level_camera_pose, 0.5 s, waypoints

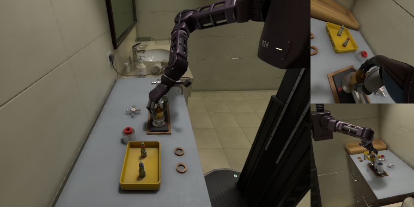R 2 406 573, 1 100 0, -88 1 -47, 33, tips 13 17 104, 20 62 105, 6 63 105, -8 34 54, -18 33 49. Base. Camera 1321, -2 54 84, 100 3 0
R501602393501600500412501453033t500500500i500500500m500500500r500500500l500500500 B500500500

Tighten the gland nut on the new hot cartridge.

R500601392500600499405501532017t502519495i499489498m499488496r500500497l501500496
